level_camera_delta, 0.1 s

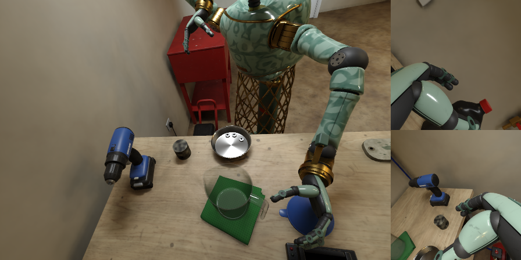R -51 274 625, 17 48 -86, -94 35 1, 81, tips 13 -10 103, 18 89 104, 3 90 105. L 88 393 91, -92 -19 -33, -32 -12 94, 64, tips 13 -3 105, 18 -79 106, 3 -80 105. Camera 603, -17 75 64, 97 22 0

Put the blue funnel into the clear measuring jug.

R500500500500500500500 L522506507504499487482t500489500i500511500m500512500
